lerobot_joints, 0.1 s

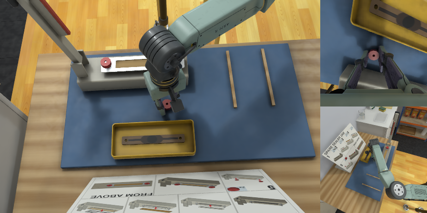R joints -18 101 87 81 79 95 -75, 766 -226 834, 0 0 -100, 21 -98 0, 26. Torso joints 555. Camera 1113 -260 1580, -42 2 -91, 16 98 -6
{"j1.pos": -18.2, "j2.pos": 101.2, "j3.pos": 87.3, "j4.pos": 80.5, "j5.pos": 79.5, "j6.pos": 94.6, "j7.pos": -75.0, "grip.pos": 22, "t1.pos": 554.7}

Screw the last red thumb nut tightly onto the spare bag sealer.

{"j1.pos": -18.1, "j2.pos": 101.9, "j3.pos": 86.8, "j4.pos": 80.1, "j5.pos": 78.9, "j6.pos": 95.3, "j7.pos": -74.9, "grip.pos": 16, "t1.pos": 554.8}
